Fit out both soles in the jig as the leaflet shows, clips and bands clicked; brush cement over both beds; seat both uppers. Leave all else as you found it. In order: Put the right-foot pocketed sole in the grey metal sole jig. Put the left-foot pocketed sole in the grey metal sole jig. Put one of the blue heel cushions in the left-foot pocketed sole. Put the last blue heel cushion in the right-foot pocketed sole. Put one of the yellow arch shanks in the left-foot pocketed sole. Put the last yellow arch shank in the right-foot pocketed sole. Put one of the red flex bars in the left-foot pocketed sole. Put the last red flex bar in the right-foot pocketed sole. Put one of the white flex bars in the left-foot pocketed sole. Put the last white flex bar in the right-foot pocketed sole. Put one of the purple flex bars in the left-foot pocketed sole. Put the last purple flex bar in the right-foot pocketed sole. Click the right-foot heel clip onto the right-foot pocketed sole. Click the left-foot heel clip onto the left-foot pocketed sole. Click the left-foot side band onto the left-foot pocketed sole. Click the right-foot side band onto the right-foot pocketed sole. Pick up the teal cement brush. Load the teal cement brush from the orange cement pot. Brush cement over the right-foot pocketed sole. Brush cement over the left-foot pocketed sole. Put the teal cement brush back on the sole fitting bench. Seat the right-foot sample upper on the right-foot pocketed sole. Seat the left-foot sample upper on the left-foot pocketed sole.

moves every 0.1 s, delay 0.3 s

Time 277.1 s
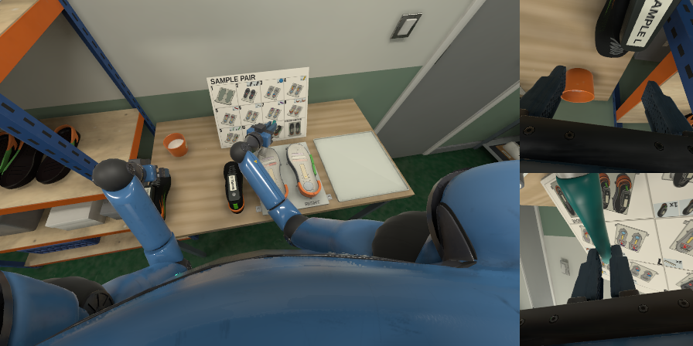C560 R517643392558526577419512557014e530644286 L405641330479585548403487479094e439650252 E490560

R512500507
R503500502
R494499496501500499500
R490500493
R490500492
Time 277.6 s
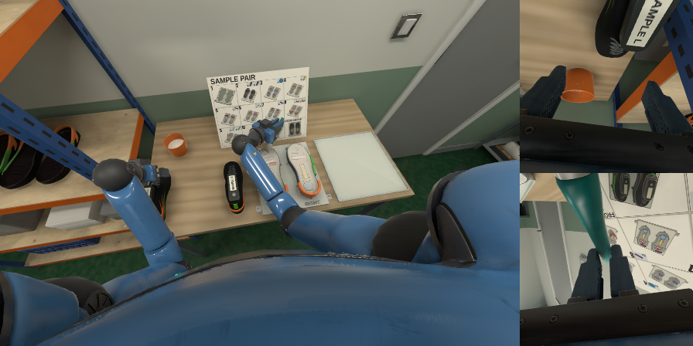C560 R524642396564524573424511564014e530643288 L405641330479585548403487480094e439650252 E490560

R491501491500499500500
R494501493500498500500
R499500499501499499500
R504499505502501499500
R508499508
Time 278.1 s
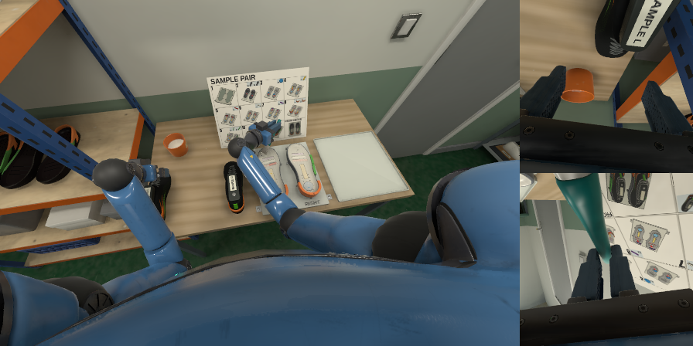C560 R519642392564523574423511563014e529643286 L405641330479585548403487479094e439650252 E490560

R509499508501501499500
R510499507501500499500
R510499506
R507500503501500500500
hold
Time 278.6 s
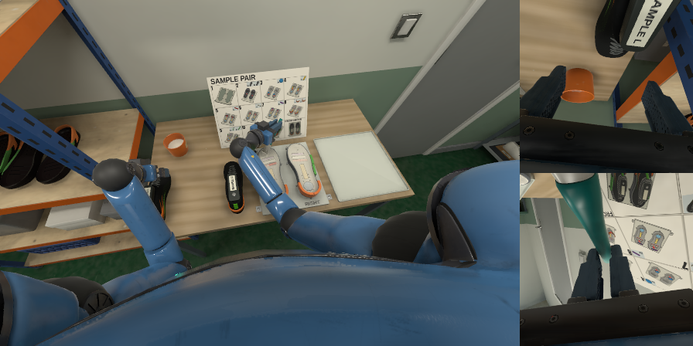C560 R522642395564520574424511564014e530643288 L405641330479585548403487480094e439650252 E490560

hold
hold
hold
hold
hold
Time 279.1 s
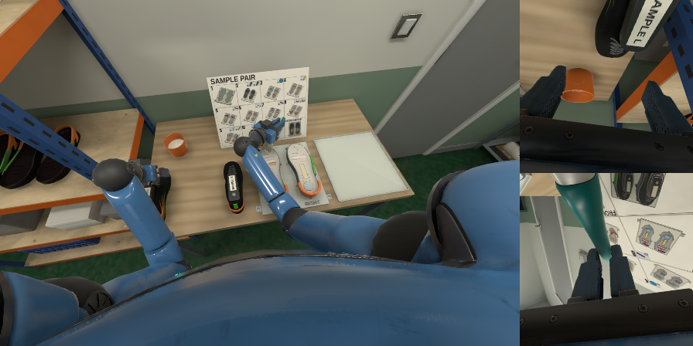C560 R524642397564519574424511564014e531643288 L405641330479585548403487479094e439650252 E490560

R498493493499494502500
R497489484496486504500
R495497472493477505500
R494508464492472506500
R494513469494476505500
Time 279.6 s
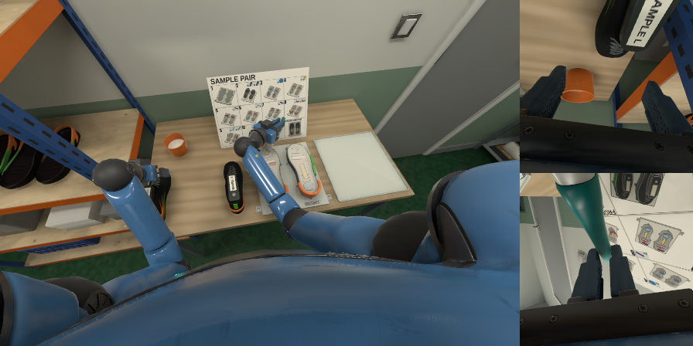C560 R524640394559522578419510558014e534646282 L405641330479585548403487480094e439650252 E490560

R495515480496483503500
R497514494497491501500
R498511504
R498508508
R499505509
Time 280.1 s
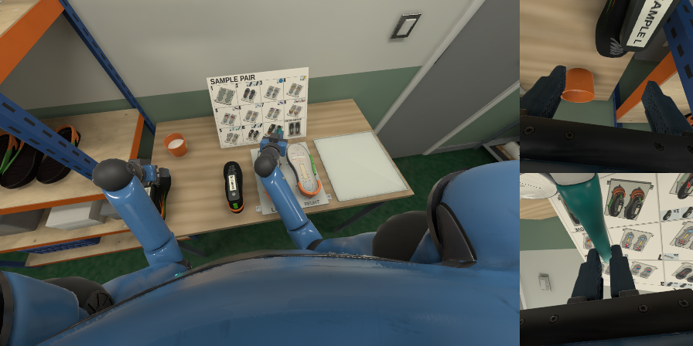C560 R521645381522535591402507521014e548651263 L405641330479585548403487480094e439650253 E490560

R500503510
R500500511501500501500
R500500512
R499500511501500500500
R498500511
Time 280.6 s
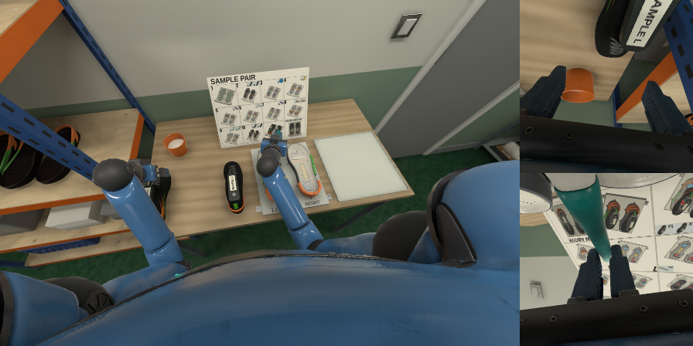C560 R520649385521536591402508520014e546651266 L405641330479585548403487479094e439650252 E490560

R498499511
R499500511
R499499510
R499499505
R499500501
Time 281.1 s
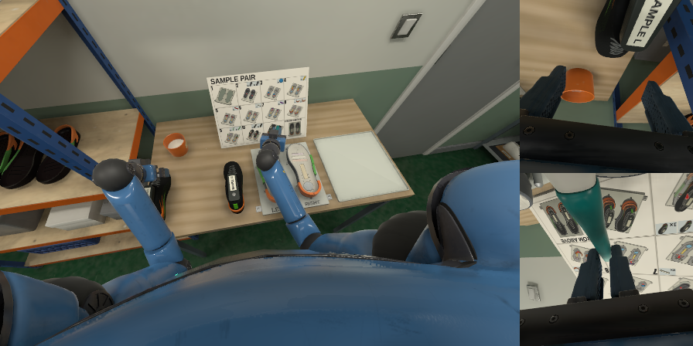C560 R519649391521535591402507520014e544650271 L405641330479585548403487479094e439650252 E490560

hold
R500499500501500500500
hold
hold
hold
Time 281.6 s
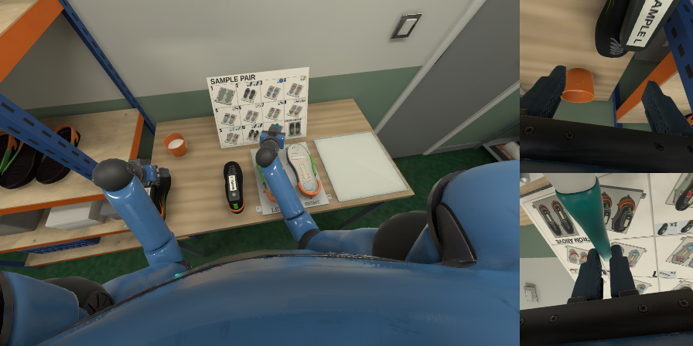C560 R519649394521535591402507520014e543650272 L405641330479585548403487479094e439650252 E490560

R498493490
R495486478
R492486467
R491490460
R492493463
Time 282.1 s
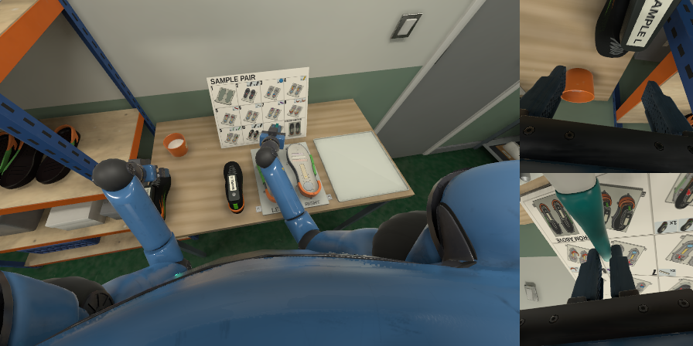C560 R518647390521534591402507520014e544650269 L405641330479585548403487480094e439650252 E490560

R494495472
R497498485
hold
hold
hold
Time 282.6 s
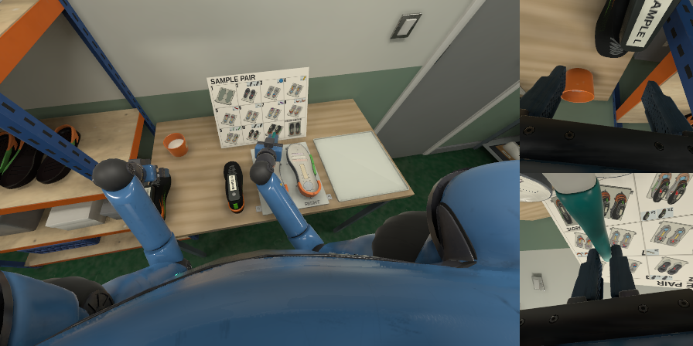C560 R514642373521534592402507520014e548651261 L405641330479585548403487479094e439650252 E490560

hold
hold
B501497501
B503488505
B505475510
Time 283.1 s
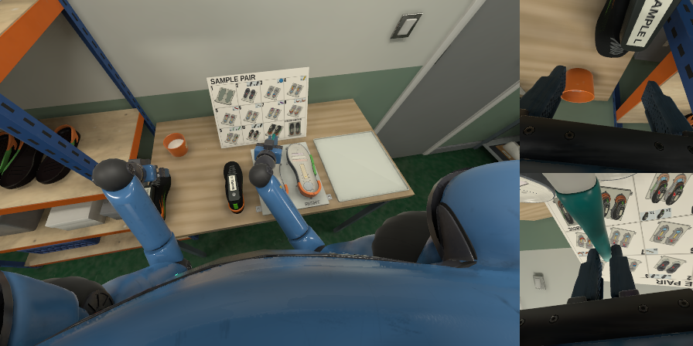C560 R514642373521534592402507520014e548651261 L405641330479585548403487479094e439650252 E490560

B508464514
B511454517
B513447519
B514442522
B514440523
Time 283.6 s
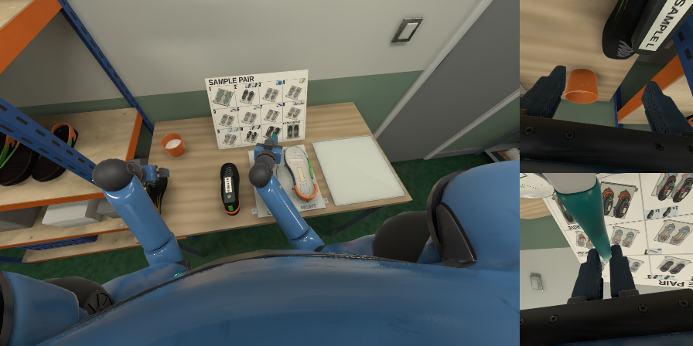C560 R515642373521534592402507520014e552651263 L405641330479585548403488480094e443650253 E490560

B514440523
B514443522
B513448520
B510455517
B508464514
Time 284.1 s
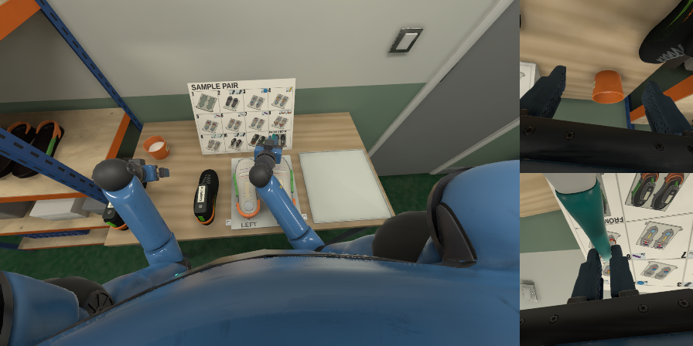C560 R514642373521534591402507520014e551651262 L405641330479585548403487480094e442650253 E490560

B506476510
B503488505
hold
hold
hold
